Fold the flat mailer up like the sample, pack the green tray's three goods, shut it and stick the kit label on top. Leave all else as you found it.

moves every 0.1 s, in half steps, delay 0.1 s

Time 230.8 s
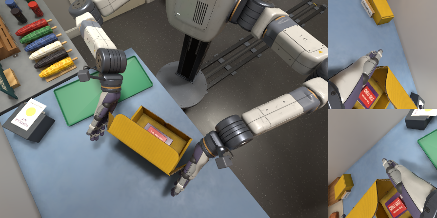C569 R472634281549534420424562479030t555604574i527643597m504654602r482645597l460623584e432626395 L508634258406534510486438577030t556396575i527357597m504347602r482355597l460377585e622596312

R538498506l500501500 L490498536e501486504
R535498500l500501500 L484498530
R536498495l500500501e514490482 L480498529
R533498486l500498503e518490478 L475500526
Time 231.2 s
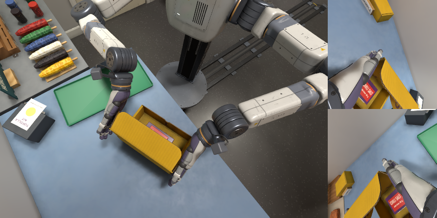C569 R479634282550533420425562479030t555604574i527643597m504654602r482645597l460624583e434627393 L506634265406533509486438577030t556396575i527357597m504347602r482355597l460376584e623594313

R529500484l500499502 L474500521
R520502490t499500500l500499501 L478500515
R516500491l500499502 Ll500502501
Rt501499503 Lt499501503r500502503
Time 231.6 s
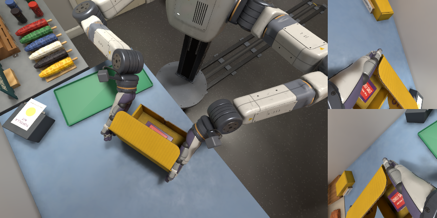C569 R482634280548533419424562480028t555605572i527643597m504654602r482646597l460624584e437625390 L503634267406534508484438577028t556395571i527357597m504347602r483353595l460377585e621593312

Rr500499501 Ll500501501
Rt502498504 Lt500502504r499503504l500502502
Rt500498504l501498502 Lt499502504r499502503l500501501
R514502495t500498505 L487504509t499502505l500501502
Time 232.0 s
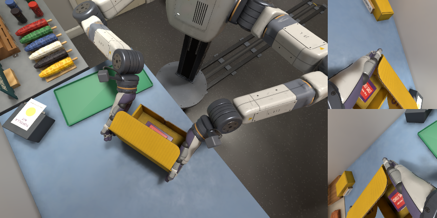C569 R482634280548533419424562481028t557605572i527643597m504654602r482646596l460623585e437625390 L503633267406534508484438577028t556395571i527357597m504347602r482353595l460379586e621593312

R514506495r500498501 L487506509l500501502
R516508496t498498505 L487508512r500503504
R518508499r500498501 L489508515t498502505r500504504l500500499
R522506504499496501500t498498505r500498502 L492506518499504501500t499503505l500499499
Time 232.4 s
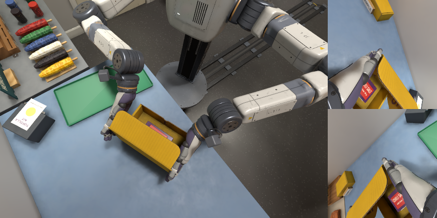C569 R483634280548533418424562480029t558604572i527643597m504654602r483645596l461623585e437626390 L503634268406534507484438577028t557395572i527357597m504347602r483354596l460379587e621593312

R526508511494496503500t497498506 L496506525496504504500t498503506l500499498
R530510518491494505500r500497503e503532506 L501508534491506508500r499504504l500499499
R537512526487494506500t496498505r499498502e507548507 L505510541487506509500t498503506
R540516529485494508500t499498504l499500500e511560509 L508514547485506511500t498503507
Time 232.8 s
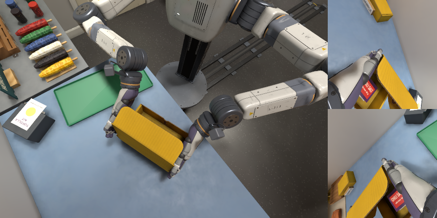C569 R484634284547531417422558478030t557604574i527643597m504654602r483644597l461622586e436628392 L506635271405531506486441580029t556396573i527357597m504347602r483355597l460378585e624594313

R541518530485496508500t498498505r499499502e515566511 L506516548485506511500
R540520529485496508500t498497505r499499502l499501499e518566511 L506518548484506509500e529550506
R540522529484496509500e521568514 L505522547484506509500t498502505r499502502e527560505
R537528529487492512500t497497506r499499502e520566517 L506526546483508508500r500500499e527560508
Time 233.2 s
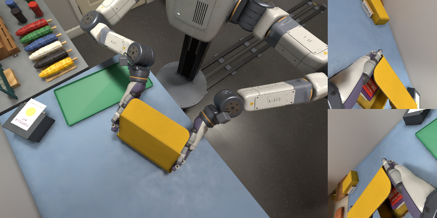C569 R489637291545525414419551472029t556604574i527643597m504654602r482644598l460623585e437640395 L510637278403525503489449586028t554395574i527357597m504347602r482358600l460377585e632601315

R534534531492488521500t497498505e516558521 L512532543479512498500t500503505r500498498e526548511
R531540534499484528500t500497505r499500501e512550525 L518538543475518490500t500503505r501497497e526540514
R528546537503482533500t497498505e504538526 L519542539471520486500t501504506e525534515
R524548535503482533500r501501499 L520544536470520484500t501504506e523526517
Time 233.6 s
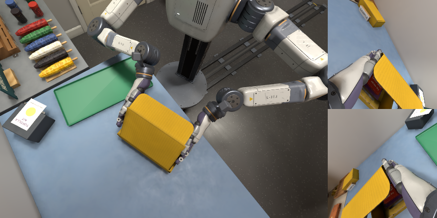C569 R493644299546528416413535464030t556603575i527643597m504654602r481644598l460623585e439653402 L516644285404528505494465593027t552394573i527357597m504347602r482356598l460377585e640613320

R521552532504482534500t497499504r501502497 L520548533468518480500t501505507e515522513
R517554531505484536500 L517550531468518480500t501505507e516516512
R516558529507486537500r500502498 L517552528468516480500t503506507
R510560526507486537500r500501498 L513552523468516480500t507507506
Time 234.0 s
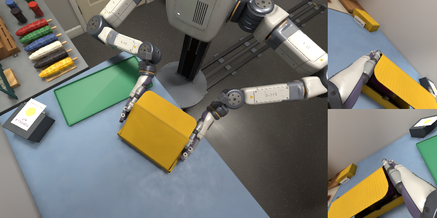C569 R495653306545540420411514457029t554604575i527643597m504654602r483644599l460623585e436654407 L522654290408540506499485599027t548394575i527357597m504347602r483355598l460377585e645617323

R509556522508486536500 L512550519469516477500
R506554519510488537500r500501499 L509548516469516474500t510506504
R505550517512488540500t500498503r500500499e492486497 L509546513469514472500t511506504
R505548514514488539500t500498503r500499500e493482493 L506544513467512470500
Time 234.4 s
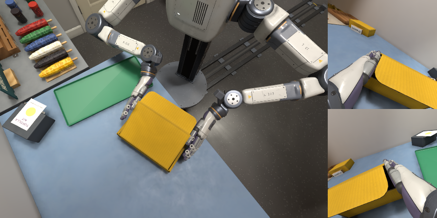C569 R494663311539553425413495452028t550606575i527643597m504654602r482646597l460623585e434654410 L526664291415553502505504600028t547394576i527357597m504347602r483355598l460377585e647619325

R504544510515490538500t502497503r500499501e496482487 L505540512469512469500t513507503
R504542507514490536500t505496503 L499536511470512470500t515507503
R504536504514492533500t508496503 L497532508476510473500t517508502
R507530502513492526500t511495503 L492524510480510478500t518509503
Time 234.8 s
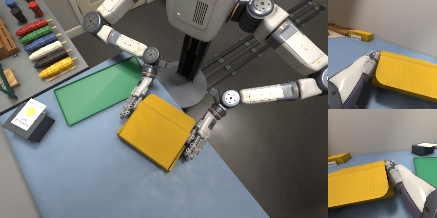C569 R492670314528565430417479448026t543608574i527643597m504654602r482645597l460623585e433652409 L530671291425565495510520598026t546393574i527357597m504347602r483355598l460377585e647620325

Rt513494504 L490514509t519510503
Rt514492505 Lt521511503
Rt516492504 Lt521511504
Rt517491504 Lt521511504
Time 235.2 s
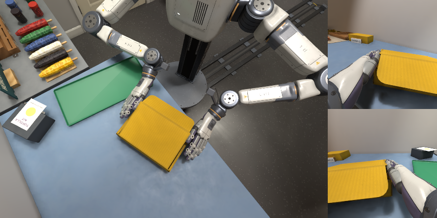C569 R491672314526567431419476447026t544608573i527643597m504654602r482645598l460623585e433652409 L530672290427567493512523597027t549394573i527357597m504347602r483355598l460377585e646620325

Rt521490504 Lt521512505
Rt523489503 L485502513
Rt524488504 Lt522513504
Rt522488504 Lt523514504
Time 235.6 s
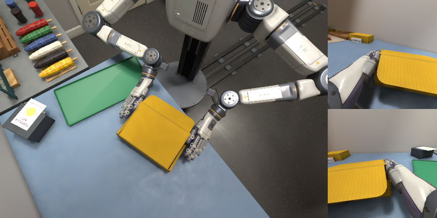C569 R491672314526567431418477447027t549607573i527643597m504654602r482645598l460623585e432652410 L531672290427567493511522597027t549394573i527357597m504347602r483355598l460377585e647620325

Rt522487504
Rt520488504 Lt522513504
Rt521487504 Lt522513505
R520508495t522485505 Lt518512506
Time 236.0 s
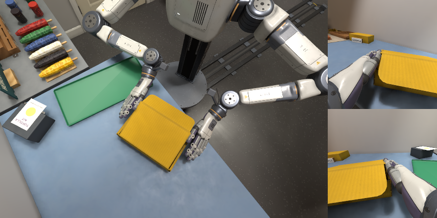C569 R491672314526567430418477448027t553606572i527643597m504654602r482645598l460623585e432652410 L531672290426567493511522597029t552395573i527357597m504347602r483355598l460377585e647620325

R517506498t522485505 L484502512t519512506
R511504501t521485505 L490500507t517512506
R501498507t520484506 L501494499t516511506
R484492515e481478512 L515488487t515510506
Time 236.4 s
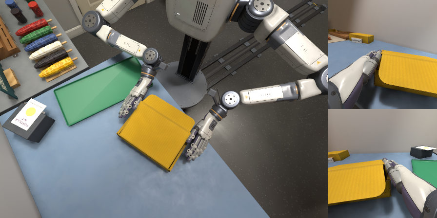C569 R490672315526568431418478447030t558603574i527643597m504654602r482645598l460623585e431651411 L532671289426567493512522597031t553397576i527357597m504347602r483355598l460377585e648620326

R472480526508492509500t519485505e469466523 L524478473496508487500t512509505
R467464535510492508500e463456531 L526462457501510483500
R473444541513492505500t505496501e463448528 L517448450507514480500t499499499
R491434541515490502500t501498501e468442515 L501442456511516479500t493494497e489448491
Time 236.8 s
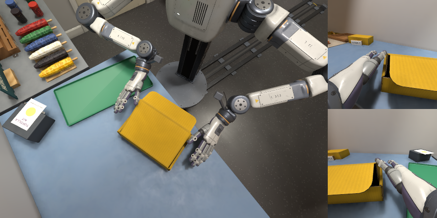C569 R485665322527572436421478442044t576589579i527643597m504654602r482645598l460623585e425644416 L536665282432573499520519596039t564405580i527357597m504347602r483355598l460377585e651614328

R505430538518488499500t489509497e476440503 L488442463512518478500t492493497
R511426536520486498500t486511497e480438499 L483438464512518478500t495494496
R512422537520486498500t486510497e482434498 L480438464515518478500t497496496
R514418542520486498500t490506499 L480436464515520478500t498497497
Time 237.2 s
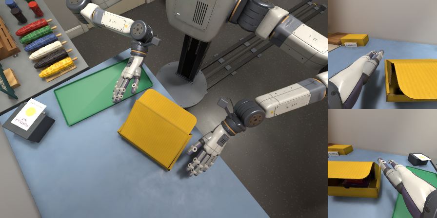C569 R486652329532578447426486434036t566598576i527643597m504654602r482645598l460623585e421635417 L534655276442581512532509594032t558398577i527357597m504347602r483355598l460377585e647606325

R516414545523484498500t491504499 L478436464515522475500
R522416542524482503500 L472442472511524474500
R531430537524478508500t497502499 L467464487503526476500
R538448530523476514500 L465486497494528476500t501500500
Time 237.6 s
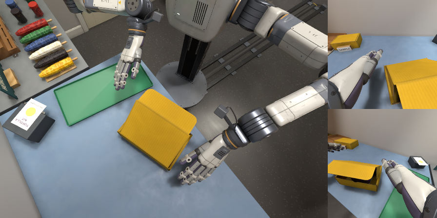C569 R490636338537585462434496425030t556603575i527643597m504654602r482645598l460623585e419622415 L530643270460587527546493589029t556396574i527357597m504347602r483355598l460377585e636596319

R541462525523474517500 L466500501490528477500
R544468519522474518500 L464500503487528477500
R543470518520474519500 L464502505487528477500t497499500
R543472518520474519500 L464502505487528477500
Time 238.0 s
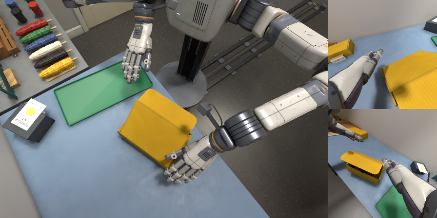C569 R498628343531593482448501415030t556604575i527643597m504654602r482645598l460623585e423611407 L524643271480594527561490579030t558397574i527357597m504347602r483355598l460377585e624592314

R543472515519474518500 L464502505488528475500
R542476505519474518500e537450458 L465512513490528480500t501500500
R540484491518474519500 L463532525495524486500t501500500
R538492479515472519500 L467556541502518493500
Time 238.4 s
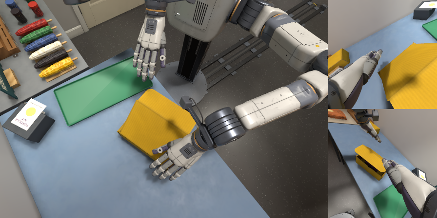C569 R506623346520598500464507407030t556604575i527643597m504654602r482645598l460623585e429601398 L518644272500598522574485566029t555396574i527357597m504347602r483355598l460377585e613589311

R540496472515470519500 L469576552508512500500t501500500
R537506469512474516500 L481576550510506505500t499500500
R537530466508480515500 L494560538505500506500t501501500e509518498
R529556463502488511500e527494476 L507542523500498506500t497499500
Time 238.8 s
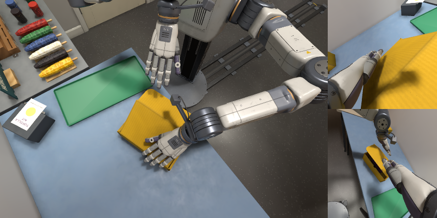C569 R514625340505599512482513403030t556604575i527643597m504654602r482645598l460623585e440596388 L512659283501596526578483560030t557397574i527357597m504347602r483355598l460377585e609594308

R514572465500494506500e512502489 L508528515497500506500t499499500
R501570472e503516494 L505520509497500503500t500499500
R496562484 L503514506497500503500t501500500
R497546494
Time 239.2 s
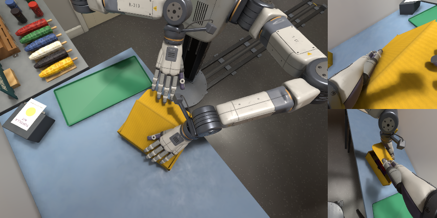C569 R515638335502599512484513402030t556604575i527643597m504654602r482645598l460623585e442598386 L513664285499597524578486560029t556396574i527357597m504347602r483355598l460377585e611595309

R499536499 L503508503499500501500t501501500
R499528499 Lt502501500
R497526497497500500500 L501504501497500500500t500501500
R497526497496500501500 Lt499500500i500499500
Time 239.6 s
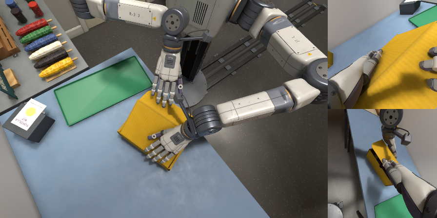C569 R515645334502599511484512402030t556604575i527643597m505654602r482645598l460623585e441602386 L514665285498597523578487561030t557397574i527356596m504347602r483355598l460377585e612596309

R496526496493500501500e497526500 L500502500t499500500
R495530494491500502500e491530502 Lt498499500i499501502
R492534491490500501500m499499500 Li500501501
R491534487490500501500 L500502500t500499500i499500500
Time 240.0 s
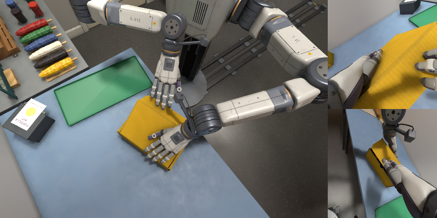C569 R514650333501600505484505401030t556604575i527643597m505654602r482645598l460623585e440607386 L514665285498597523578488561030t554396574i527356596m504347602r483355597l460377585e612595309

R489534485490500501500 Lt501500500i500499499
R488532484490502501500 Li500501500
R487530482491502502500m499501499 L499502499500500500500i501501500
R488528481491500502500 L500504500499500501500i501501501m501501502
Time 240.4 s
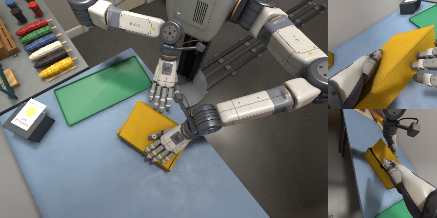C569 R512656330499600496484496401029t556604575i527643597m505652603r483645598l460623585e439611387 L514665285497597522578488561031t555396574i526355594m503346600r482354596l460377585e612595309

R489524483493500501500m499502499 Li501502502
R491524487493500501500 L500506503499502501500m502502503r501502503
R495524491494502500500m499501500 L500510503496502504500i500503504
R497528497494502500500r499500499 L501518501488502508500m503502502
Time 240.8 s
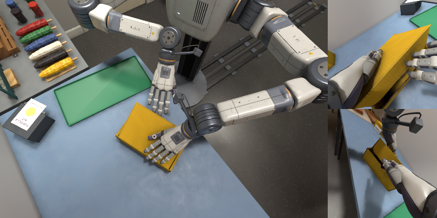C569 R511660328498599489485489402030t556604575i527643597m505653603r483645598l460623585e438614388 L514665285495598520578491562031t555396574i527355595m503345600r482354596l460377585e613596309

R501532501497502500500 L501524501483500511500
R503532503497500500500m498501499 L500526503481500512500i500504504m502502503r501502503
R501528501m497501498 L500526503484502512500m501503504
R499522501m498501498r501500500 L500522503488502508500i500504504r501502502
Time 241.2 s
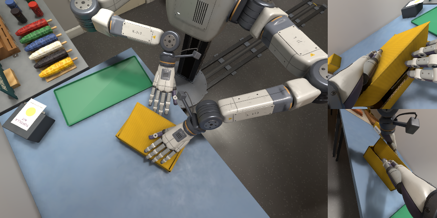C569 R512666329498599486485485402030t556604575i527643597m505653603r482645597l460623585e438619388 L513669284487599507578506562030t555396574i527356596m505346601r482355597l460377585e617598310

R499514499 L501516501493502504500m501504504r501505505
R499508499m498501499 L500512503496502501500i500504504r501506505
Lt500501501i500504504m500503503r501501500
Li500503504m500501501r501499498
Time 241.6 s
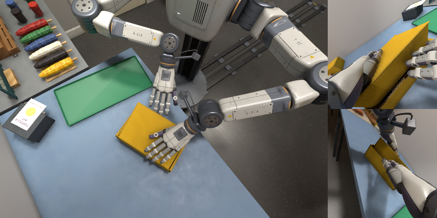C569 R512667329498599486485485402030t556604575i527643597m505653602r483645597l460623585e438620388 L513670284483599502578512561028t555396574i527358598m505348604r482357600l460377585e618600310

Li500503504m500501500r501499497
Lt500500501r501499497
R497500500 Lt499500500i500502502m500501500r501499497
R495496515e496490504 L503512503500500500500t500499500m500502502r501499497
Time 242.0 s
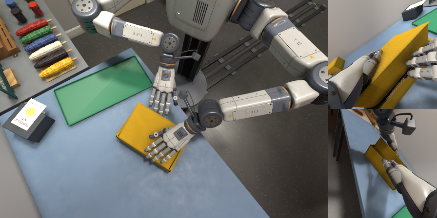C569 R513667330498599486485486402030t556604575i527643597m504653603r483645597l460623585e438620388 L513670284483599502578512561029t555396575i527357598m505348602r482356599l460377585e618600310

R491488538504502499500e487486512 L501514501497500503500t501500500r501499496
R480476561507504499500m497501498e475480523 L500518503493500504500t501500500i500502502r501498495e506508500
R471464575507508499500m500500499e467476532 L500520503491500505500m500502503r500498495e508516500
R451456571504512499500m501500500e460470545 L500522500487500509500t501500500m500502503r499499499e514530501
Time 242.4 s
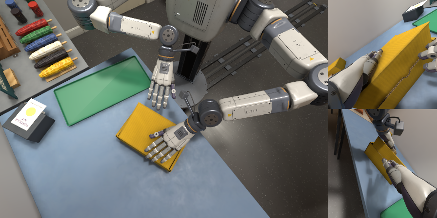C569 R510664338498599488483488402030t556604575i527643597m503654601r483645597l460623585e435618391 L513671284480598498578517561029t556396574i527357597m505348602r483355596l460377585e619601310

R434450555503516500500 L500526500484500512500i500501502m500502502r499502504
R422446533500518500500m501500501 L497532497478502515500m500500501r500502504
R416444514499518501500 L496534496475500517500t499500500r500501502
R414444500497518503500 L496534496475500517500t500501500i501501501m500500501
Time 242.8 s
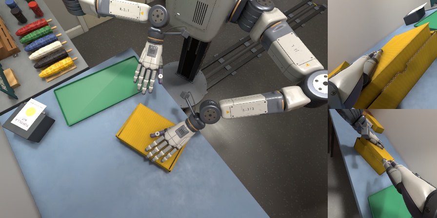C569 R495653348497599489471488405030t556604575i527643597m504654602r483645597l460623585e424611405 L512676282469594483575535557030t556396574i526356597m504346602r482355598l460377585e624613311

R413444490496516504500 L495532494476500519500t500500501
R417448486494514503500e473472562 L493528493479500516500i501501500m500501501
R424452485494512503500 L495524494482500513500t500500501
R444464489496510501500 L497516494i500501501m500501500
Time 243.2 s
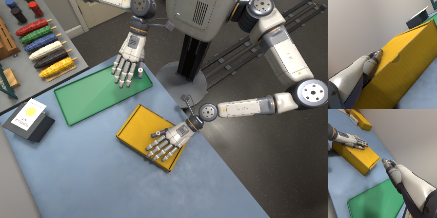C569 R478642346494599486462484409030t556604575i527643597m504654602r483645597l460623585e418605418 L510679281459586470569551551029t556396575i527357597m504348604r482355597l460377585e626626313

R464478493497506503500
R480490493499502501500 L504504499502500496500i500499500
L507490505507500493500t500500499
L511464509515500487500m501498497
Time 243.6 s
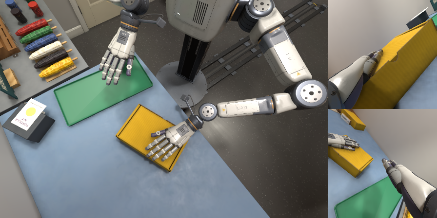C569 R473639345493599484460483410030t556604575i527643597m504654602r483645597l460623585e417605421 L511679281460587471570549551029t556396575i527356597m504348604r482355598l460377585e627624313

L513440515518500481500i500499498m500498496
Re500498500 L512446513513500485500t500499500e499428496
hold
Li500499498
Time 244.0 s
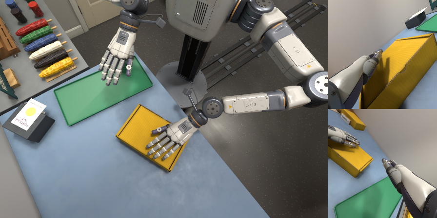C569 R473639345493598484460483410030t556604575i527643597m504654602r483645597l460623585e417605421 L513670284468592479574538555028t556396574i527357598m504349605r482355598l460377585e627613312

L499502499m500497496
hold
Rt502499500i500499501
Rt517484509i498492509m500495504r500499502
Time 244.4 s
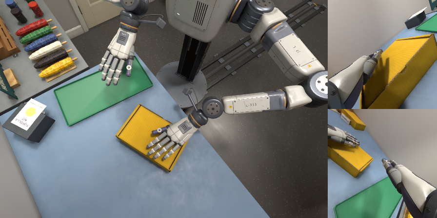C569 R473639345493599484460483410030t556603575i527643597m504654602r483645597l460623585e417604421 L513670284468593479574538555027t556396574i527359600m504349605r482355598l460377585e627612312

Rt522456528i496482517m500480515r501491509l502497504
Rt504426543i495473521m500465520r503480517l505495507
Rt462409543i496474518m500463517r504475518l509488512
Rt441422525m500475510r504473515l509487512
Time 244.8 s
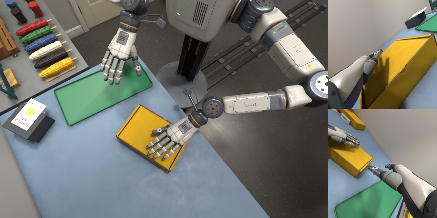C569 R473639345493599484460483410068t567537617i522618618m504621622r485627612l465618592e417604421 L513670284468593479574538555027t556396574i527359600m504349605r482355598l460377585e627612312

Rt451452507i499488506m500485504r502481509
Rt475477497m500493501r501488505l504493505
Rt490492498l502496503
hold
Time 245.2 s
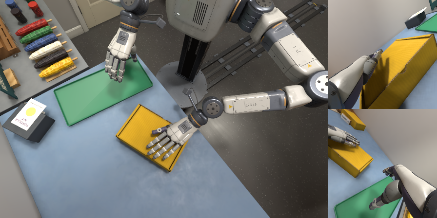C569 R473639345493599484460483410096t518489623i521606624m504606625r488608622l471605602e417604421 L513670284468592479574538555027t556396574i527359600m504349605r482355598l460377585e627612312

R493500501499500501500t497512501i500489501m500489500r500489500l501492505 L504498499501502499500
R480502502496500501500t499514501i500488501m500488500r500488500l501491505 L511496498502506496500
R456506505490502504500t500514501i500486501m500488500r500489500 L526490496503512492500
R426512508484502506500i500488500m500488500r500489500l501492503 L541482495503520486500
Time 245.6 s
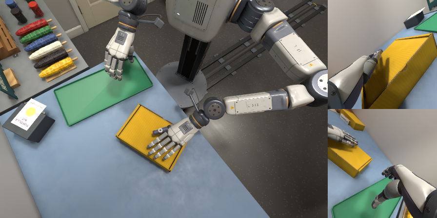C569 R470639345492598482460481410083t515498624i521595625m504596625r488597622l472598606e416605423 L515670284469593481577536553027t556396574i527359600m504349605r482355598l460377585e627611312

R410514511481500509500i500488500m500488500r500489500l500490503 L550478492506524483500
R412514510481500509500t500502498i500489500m500488500r500489500l500488502 L550478492505524485500
R422512509484500509500t500508499i500489500m500488500r500489500l499490500 L546478491505522485500
R425512506485500508500t500511500i500488500m500488500r500488500e495514580 L544480489505520485500
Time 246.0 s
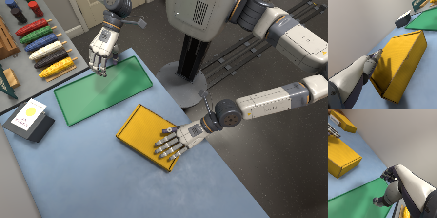C569 R453642346487595471461468414062t515505625i521581626m504582625r488584622l473584610e412611440 L524666283477597488587526541027t556396574i527359600m504349605r482355598l460377585e632599316

R419512506483500508500t500511500i500489500m500488500r500488500l500492499e500512584 L547480489505522485500e523484517
R415514507481500509500t500511500i500494500m500495500r500493500l500496500 L548480494505524485500e535524514
R403516510478502509500t500510500i500496500m500495500r500494500l500495500 L553480495506528483500e535544512
R395514509478502509500t500501500m500499500l500495500 L556476493508528482500e528536510
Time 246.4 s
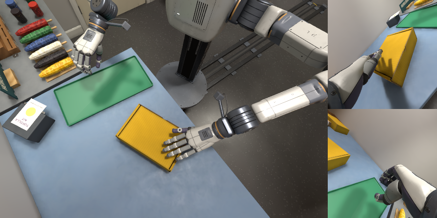C569 R437644347481590460463456418037t515518624i521569626m504571626r488572622l472575609e412614457 L534662281486599494595515528027t556396574i527359600m504349605r482355598l460377585e636595319

R388518510477502510500t500504499i500496499m500496499 L547482492506524483500e517520506
R383518512475500512500t500504500i500500499m500499500 L533484494503518489500e506504503
R385520510475500512500t500506499i500498499m500498499 L517492498502510493500
R385520510475500512500t500500501i500502500m500501500
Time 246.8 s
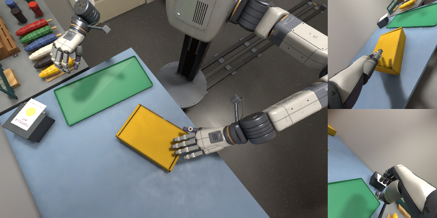C569 R414647348475580446466441427029t515523624i521567625m504568625r488569622l472571609e415616472 L543658280494600499599506514027t556396574i527359600m504349605r482355598l460377585e640600321

R398530492478500509500t500501500i500500501m499500500
R411546470484500506500t500500501i500502501
R432560446
R451566431497500503500t500501500
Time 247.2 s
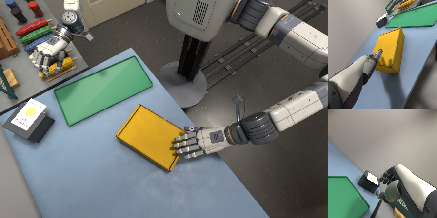C569 R393656343471571436470430435028t515525625i521568626m504568625r488569622l472571609e415622471 L543658280495600499599505513027t556396574i527359600m504349605r482355598l460377585e640599321

R470554438
R482538457e495526450
R491518478499502501500
hold
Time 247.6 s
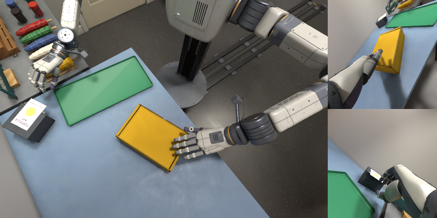C569 R388664334470571436470429436028t515525625i521569626m503568625r488569622l472571609e414628461 L543658280495600499599505513027t556396574i527359600m504349605r482355598l460377585e640599321

R499500499
hold
hold
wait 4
R499500493
